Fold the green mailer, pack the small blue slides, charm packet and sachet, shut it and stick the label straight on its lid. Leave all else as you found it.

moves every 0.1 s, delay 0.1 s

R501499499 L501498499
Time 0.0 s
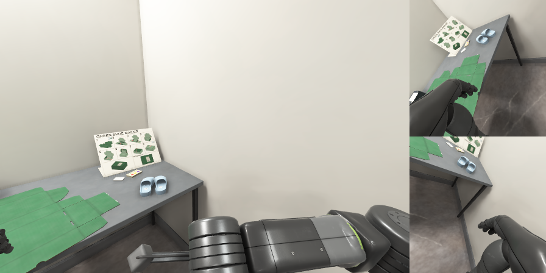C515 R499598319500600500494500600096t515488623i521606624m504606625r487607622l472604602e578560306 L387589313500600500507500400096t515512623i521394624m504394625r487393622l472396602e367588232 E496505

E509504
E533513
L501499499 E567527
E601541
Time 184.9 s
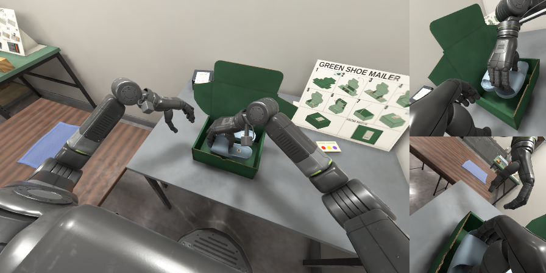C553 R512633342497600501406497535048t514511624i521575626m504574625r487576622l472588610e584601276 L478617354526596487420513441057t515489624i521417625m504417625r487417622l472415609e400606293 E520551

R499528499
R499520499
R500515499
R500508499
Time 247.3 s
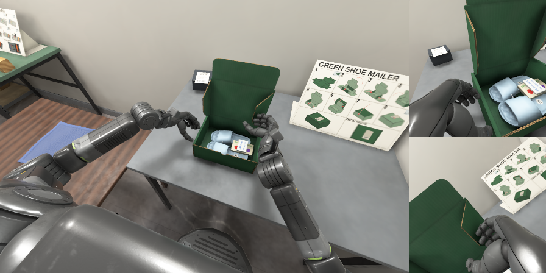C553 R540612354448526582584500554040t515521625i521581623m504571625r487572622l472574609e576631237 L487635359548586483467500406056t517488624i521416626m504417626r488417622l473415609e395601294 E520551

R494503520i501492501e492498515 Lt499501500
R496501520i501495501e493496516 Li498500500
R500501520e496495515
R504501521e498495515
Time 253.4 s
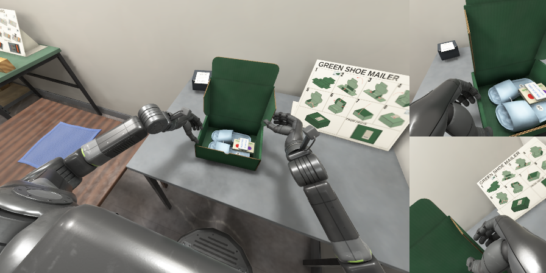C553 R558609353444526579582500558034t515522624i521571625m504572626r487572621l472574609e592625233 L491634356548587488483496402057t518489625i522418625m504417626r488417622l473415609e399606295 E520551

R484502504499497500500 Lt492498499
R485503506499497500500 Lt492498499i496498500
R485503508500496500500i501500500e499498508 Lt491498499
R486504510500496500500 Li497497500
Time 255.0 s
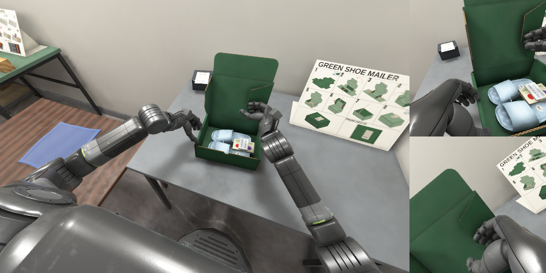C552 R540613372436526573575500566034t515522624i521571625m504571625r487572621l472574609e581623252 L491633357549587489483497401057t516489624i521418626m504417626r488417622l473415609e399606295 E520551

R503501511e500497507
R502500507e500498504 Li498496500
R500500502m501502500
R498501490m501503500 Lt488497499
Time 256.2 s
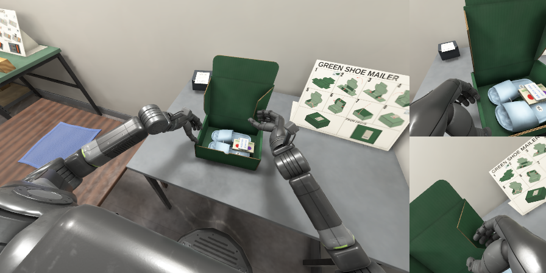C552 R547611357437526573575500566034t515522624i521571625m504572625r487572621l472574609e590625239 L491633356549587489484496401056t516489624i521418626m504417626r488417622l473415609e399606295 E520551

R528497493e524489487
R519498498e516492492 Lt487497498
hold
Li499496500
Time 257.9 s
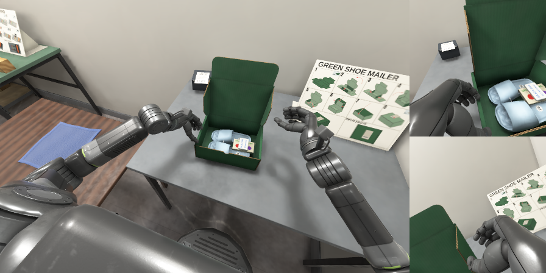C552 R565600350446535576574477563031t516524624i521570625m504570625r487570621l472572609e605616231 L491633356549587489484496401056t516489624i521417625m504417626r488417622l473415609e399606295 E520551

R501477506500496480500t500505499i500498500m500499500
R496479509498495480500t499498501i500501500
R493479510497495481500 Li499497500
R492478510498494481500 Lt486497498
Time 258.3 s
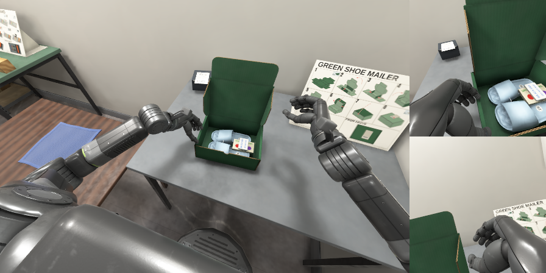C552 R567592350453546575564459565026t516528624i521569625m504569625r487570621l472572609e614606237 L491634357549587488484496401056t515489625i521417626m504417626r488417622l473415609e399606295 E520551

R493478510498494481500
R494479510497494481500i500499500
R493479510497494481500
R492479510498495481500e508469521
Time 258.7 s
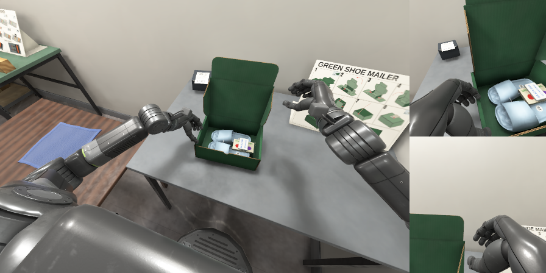C552 R564582353463561570542444572029t515525625i521569625m504569625r487570621l472572609e619595246 L491634356549587488484496401057t515489624i521417626m504417626r488417622l473415609e399606295 E520551

R492478510498495481500
R492478510498494481500 Lt487497498i498498499
R492479510497494480500
R492479510497494480500
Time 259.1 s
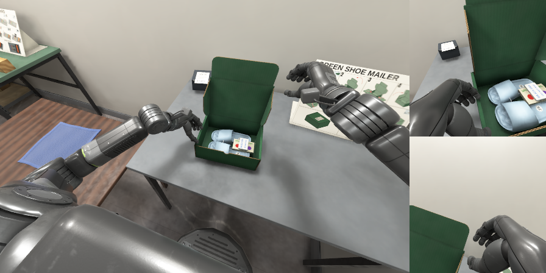C552 R561574356476572566521438575029t515525625i521569625m504569625r487570621l472572609e621582254 L491633356549587488484496401057t515489624i521417625m504417626r488417622l473415609e399606295 E520551

R492479510498495481500 Lt487497499
R490480512497496482500 Li499499501
R479485520494501489500 Lt488497500
R468489530491507495500e464476549 Li499500501
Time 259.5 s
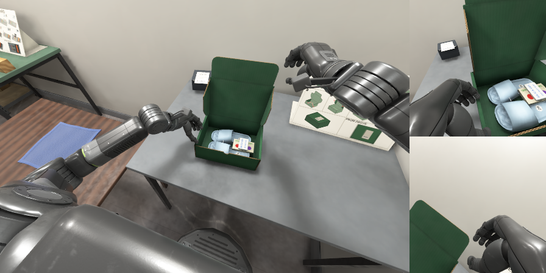C553 R559567359490577562500437578029t515525625i521569625m504569625r487570621l472572609e620570262 L491634356548587488484496401057t515489624i521416625m504417626r488417622l473415609e399606295 E520551

R460493536489512500500e452477554
R458493538489514501500e445475551
R458494537489514501500 Li498500500
R460494536489513501500 Lt488497499
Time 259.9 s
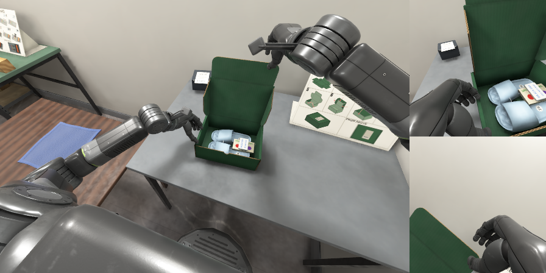C553 R544562371503586550507450586029t515525625i521569625m504569625r487570621l472572609e602561283 L491633356549587488484496401057t515489625i521417626m504417626r488417622l473415609e399606294 E520551

R464498533490512501500
R470505527492510501500e446479521
R482517516496507501500e472487509
R495527507499503501500e494502502 Lt489496499
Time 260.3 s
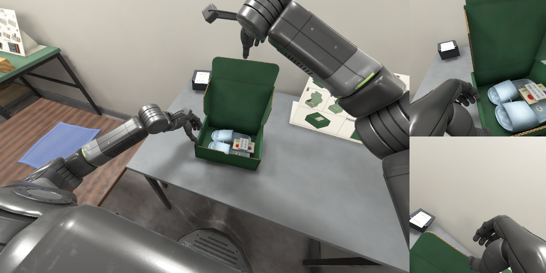C553 R529562383509593536522463590029t515525625i521569625m504569625r487570621l472572609e577551295 L491633356549586488483496401057t515490625i521417625m504417626r488417622l473415609e399606294 E520551

R502530502
R503526501
R501523500
R501520501
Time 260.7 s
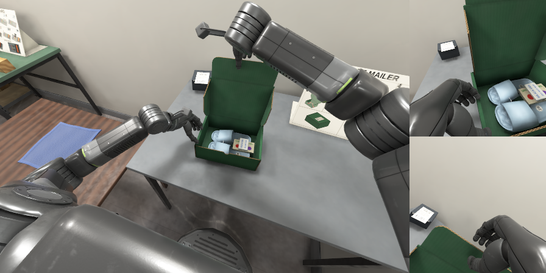C553 R527572384509593535524464590029t515525625i521569625m504569625r487570621l472572609e576554295 L491634356549587488483496401057t515489625i521417625m504417626r488417622l473415609e399606294 E520551

R500513501
hold
R501501501
Lt490496499
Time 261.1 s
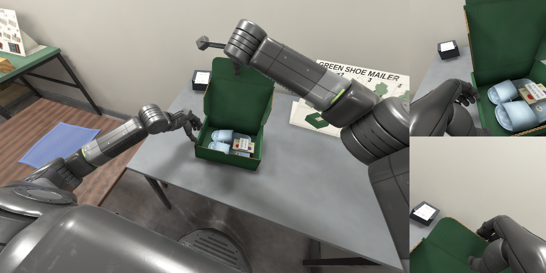C553 R527578384509593535524464590029t515525625i521569625m504569625r487570621l472572609e577558295 L491634356549587488483496402057t516489625i521417625m504417626r488417622l473415609e399606294 E520551

hold
hold
Li497500500
R501500501
Li497501500
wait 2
Rt500506499i500496500m500496500r500495500l500495500
Lt491496499
Rt500506500i500496500m500496500r500495500l500495500
Ri500496500m500495500r500495500l500494500
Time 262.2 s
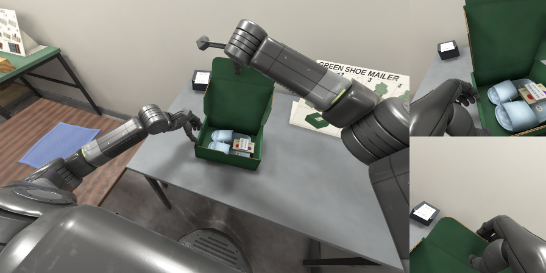C553 R528578384509593535524464590022t515529624i521566625m504566625r487566621l472568609e577558295 L491634356549587488483496402057t516490624i521417625m504417626r488417622l473415609e399606294 E520551

Rt500503500i500496500r500495500l500494500
Rt500504500i500495500m500495500r500495500l500494500
Rt500504500i500495500m500495500r500495500l501494500 Lt491495500
Rt500504500i500495500m500495500r500495500l501494500
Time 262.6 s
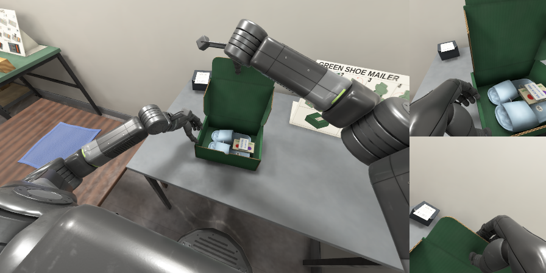C553 R528578384509593535524464590013t515533624i521561625m504561625r487560622l472561609e577558295 L491634356549587488483496402057t516490624i521417625m504417626r488417622l473415609e399606294 E520551

Rt500504500i500495500m500495500r500495500l500494500
Rt500500499i500495500m500495500r500495500l500499500
Ri500495500m500495500r500495500
Rt501509497i500497498m500499499r500496500l501497499 Li497502500
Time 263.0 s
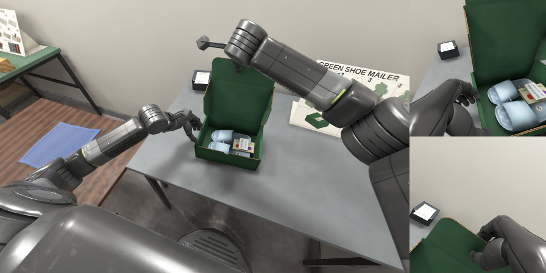C553 R527578384509593535524464590005t515535625i521556625m504555625r487555622l472557610e577558295 L491634356549587488483496402057t516489625i521417625m504417626r488417622l473415609e399606294 E520551

Rt503526491i499490495m500496497l501497499
Rt505539481i498483491m501493495r501494497
Rt506541477i498481490m501491495r502492496l501496499 Lt492495499
Ri498480490m501490495r502491496
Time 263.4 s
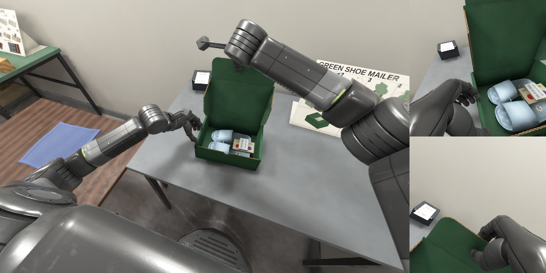C553 R527578384509593535524464590000t515538624i521551624m504552624r487552622l472557610e577558295 L491634356549587488483496402057t516489625i521417625m504417626r488417622l473415609e399606294 E520551

hold
Rr501492496
Rt506539477i499480489l501495499
R500500496501501500500
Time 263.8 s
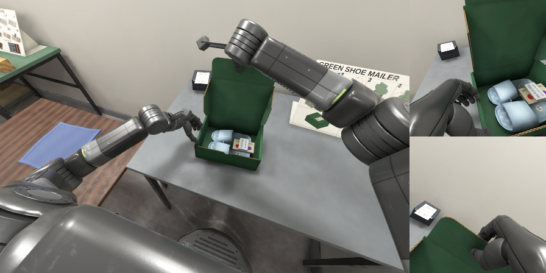C553 R527578384509593534523464590000t515539624i520551624m505552624r487552622l472556610e577558295 L491634356549587488483496402057t516490624i521417625m504417626r488417622l473415609e399606294 E520551

R498501485503502499500 Lt492494500
R495502476506502499500
R495503474509501498500e514505495
R494505474512501497500
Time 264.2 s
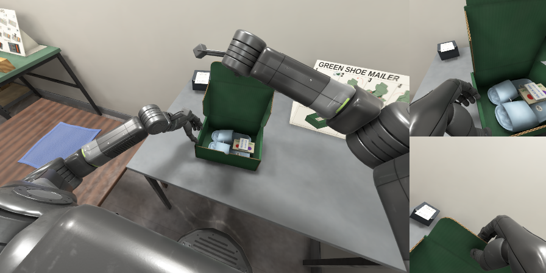C553 R526578377511591540523459588000t515539624i520551624m505551624r487552622l472555610e580559294 L491634356549586488483496402057t516489625i521417625m504417626r488417622l473415609e399606294 E520551

R494507474515502496500
R495509474516502496500 Li497503500
R495511476517501496500l502495498
R495513478518501496500
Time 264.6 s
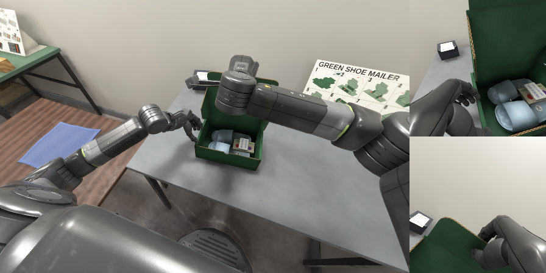C553 R523580366516580558520440577000t515539624i520551624m505551624r487552622l472555610e585563292 L491633356549586488483496402057t516489625i521417625m504417626r488417622l473415609e399606294 E520551

R496515479519501496500e499514498
R496517480518501496500
R497518482518501495500
R497520484518501495500
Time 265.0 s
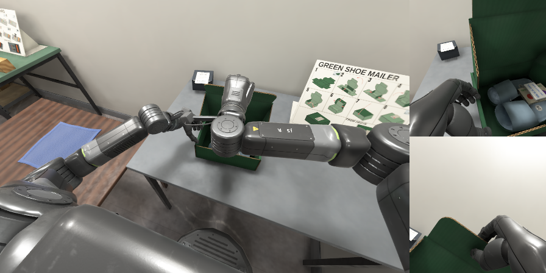C552 R521584358520561577515420559000t515539624i520551624m505551624r487552622l472555610e585568291 L491633356549587488483496402057t516489625i521417626m504417626r488417622l473415609e399606295 E520551

R497522485519501496500e491529496 Lt492495499
R498523487519502496500e491535493 Li497504500
R499524490518502496500e491537491
R499524493518501496500e492536489 Li497505499
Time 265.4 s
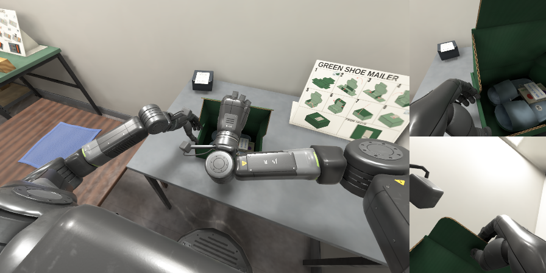C552 R519588351523539589510408538000t515539623i520551624m505552624r487552622l472555610e583578290 L491634357549587488483496402057t516488624i521416626m504417626r488417622l473415609e399606295 E520551

R500524494518501496500e492534488 Lt493496499
R500523496518501496500e491531488
R501521497518501496500i499481490l501498499e490529488 Li497505500
R501520498519500495500e489528487 L498516498
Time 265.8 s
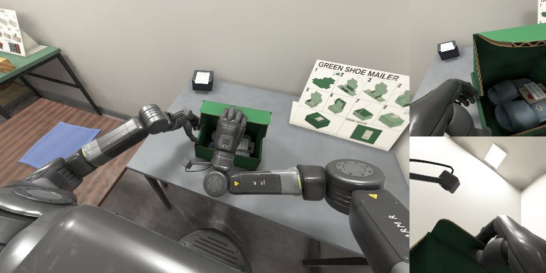C552 R518596347526510596503401510000t515539623i520551624m505551624r487552622l473552609e580591286 L492634357549587488483496402057t516490624i521417625m504417626r488417622l473415609e400606295 E520551

R501520499519500495500e488527487 Lt492495500i497505500
R501517500514500496500e489521489 Lt492495500
R502510502507501498500
R502504504 Li497506500
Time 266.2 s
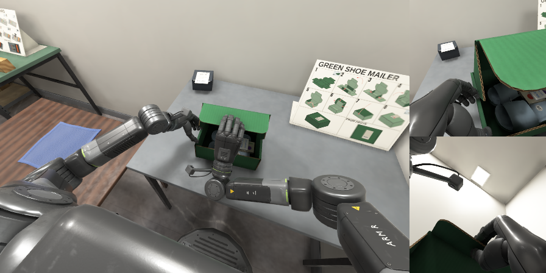C552 R517601345525486596497401486000t515539623i521551624m505551624r487551622l473552608e576601281 L491634356549587489483497402057t516489624i521417625m504417626r488417622l473415609e399606294 E520551

hold
hold
R502507504496500501500t504532483i498485492m500493496r501494497l501500500
R502512503493500502500t501513495i499494497m500497498r501498499l501500500e502510492 Lt491496500
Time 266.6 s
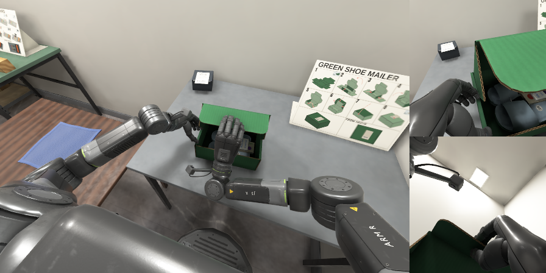C552 R517601345526485595497401485000t515539623i521551624m505551624r487551622l473552608e575602280 L491634356549587489483497402057t516489624i521417625m504417626r488417622l473415609e399606294 E520551

R502515502490500503500t500499500i499500500m500501500r500501500l500501500e503516486 Li498506500
R501517501488501503500t500499500i499501500e504519483
R501517500487501503500t500499500i500501500m500501500r500502500l499502500e503519482 Lt491496500i498507501
R501518500487501503500t500499499i500501499m500501499r500502500l499503500e503519481
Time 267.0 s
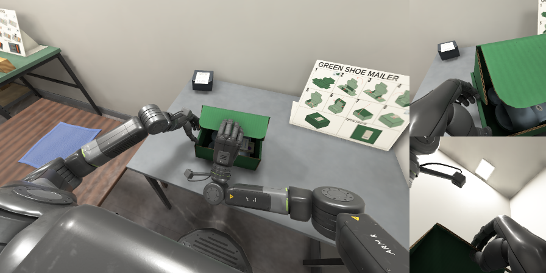C552 R517606344526498597500400498003t515536624i521554625m505555625r487554622l473553608e576607276 L491633357549587488483496402056t517489625i521417625m504417626r488417622l473415609e399606295 E520551

R502519501486500503500t500497499i500503499m500503499r500505500l499507500e502517481 Li497507500
R502519501486500503500t500492500i500510500m500509500r499516500l500513501e502513485
R502518502487500503500t500486500i500517500m499514500r501521499l500518501 Lt491497499
R502517502488501503500t500482500i499521499m499517500r501513499l500515501
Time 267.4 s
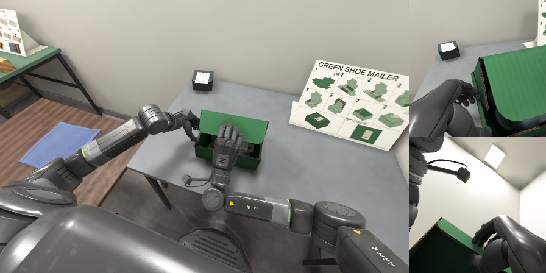C552 R517611342525513596504401512016t515530624i522561625m505563625r487561622l472560609e577613269 L491634357549587489483497401056t517488625i521417626m504417626r488417622l473415609e399606295 E520551

R502515501489501503500t500489500i499518498m498515499r501508499l500512500
R502514501489501503500t500497500i499512498m498509499
R502513501489500502500i500502500m499503499r500501500 Li497506499
R501513500490500502500i500494502m500498500r500498500
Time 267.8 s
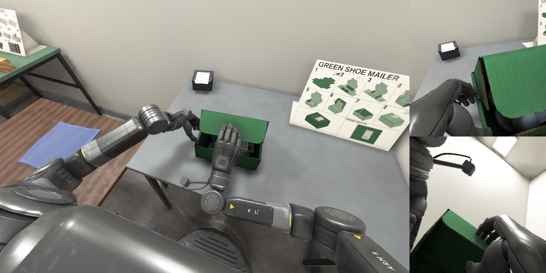C552 R516617341525529592509404527054t515516624i520585623m503585624r488580621l472578609e577615266 L491633357549587489483497401057t516489625i521418626m504417626r488417622l473415609e399606294 E520551

R501511501492500502500i500492502m500495501r500497500
R501509502494500501500i500492501m500493501r500497500
R502507503495500501500i501492500m500493501r500499500 Lt491497499i498506499
Ri501493500m500494500
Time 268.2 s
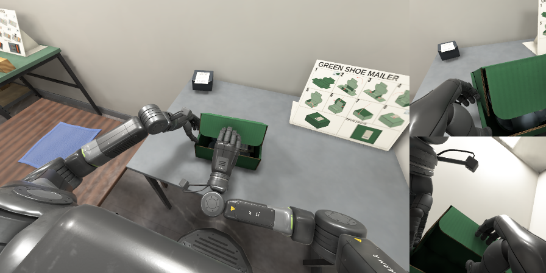C552 R516620339524536590510407535049t515517624i521581625m503582625r488577621l472578609e577616265 L491634357549587489483497401056t516489624i521417625m504417626r488417622l473415609e399606295 E520551

Ri501494500m500495500
Ri500495500 L499516498
Rt500497500i500498500m501501501r500503500l500504500 Lt490497500
R501506502i500499500m501503501 Li498506500
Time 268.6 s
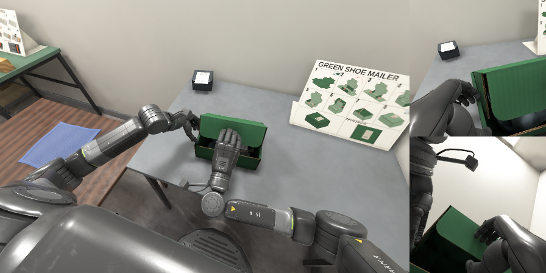C552 R516621339523538590511407536044t515517624i521577626m503576625r488577621l472579609e578617264 L491634357549587489483496401057t516489624i521417625m504417626r488417622l473415609e399606295 E520551

R501508500497501499500i499500500r500503500
R501513499496501500500i500501500m500502500
R500516498495500501500m500501500 Li498506501
R500519497494500501500i500501500e499503496
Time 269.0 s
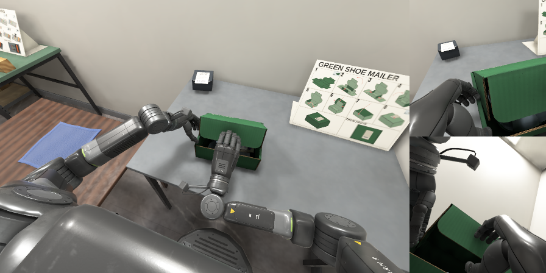C552 R516624337524540589512408538050t515514624i521578626m504581625r488580621l472582609e577618263 L491634357549587488483496401056t516489625i521418625m504417626r488417622l473415609e399606295 E520551

R500519497494500501500m500499500e498503497
R500520498494501501500
R500521498494500501500 Li498505500
R501521499494500500500
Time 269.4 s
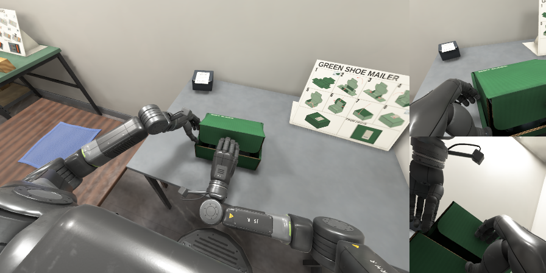C552 R515630335523545586513411543050t515514624i521579626m504580625r488580621l472582609e577619262 L491633357549587489484497401056t516489625i521418626m504417626r488417622l473415609e399606295 E520551

R501521500494500500500
R501519501494501501500
R501516502495501501500i500501500 Li498504499
hold
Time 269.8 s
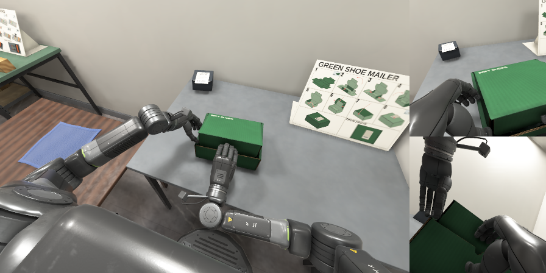C552 R515637333522551583514414549049t515514624i521578625m504580625r488580621l472582609e576621259 L491633357549587489484497401056t516489625i521418626m504417626r488417622l473415609e399606295 E520551

R502506503 Lt490497499
Ri500502500
Li498504500
R501502503t500498500i500505500m500502500r500502500l500502500
R501502501497499499500
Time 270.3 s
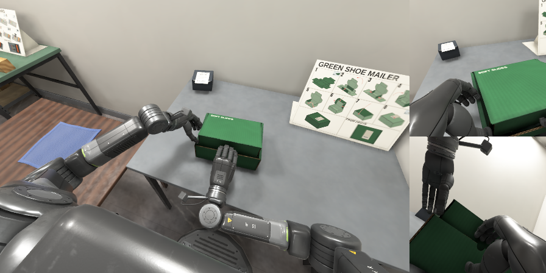C552 R515639333522552583515414550049t515514624i521578625m504580625r488580621l472582609e575622258 L491634357549587489483496401056t516489624i521418625m504417626r488417622l473415609e399606295 E520551

R500501499i500505500
R499501497497499499500i500504500e502498501 Lt489497499
R498502495i500504500
R498502495i500502500 Li498503500
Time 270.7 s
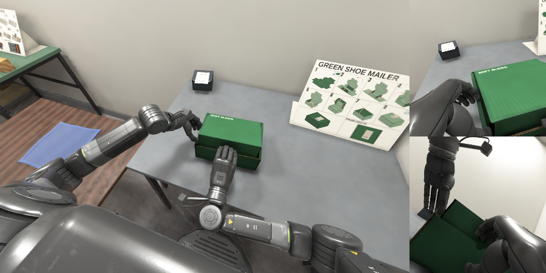C552 R514639331521553582513415552054t515513624i521582625m504581625r488582621l472584609e576622258 L491634357549587489484496401056t516489624i521418625m504417626r488417622l473415609e399606295 E520551

R498500493i500498500
R499497493
R499494492 Lt489496499
R498487492496500501500
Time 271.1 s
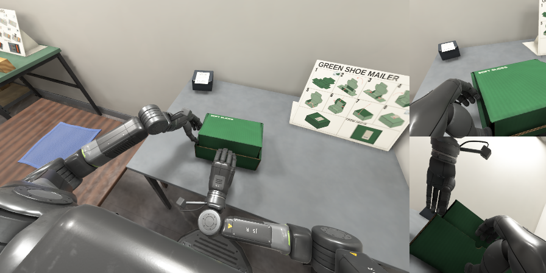C553 R513639328521554581513416552055t515512624i521583625m504581625r488582621l472584609e576622257 L491634356549587489484497401057t516489624i521418625m504417626r488417622l473415609e399606294 E520551

R497478493492500502500
R499467499487500504500e502494509
R502460505483500505500e500491516
R505460514481500505500e498488519 Li498503501
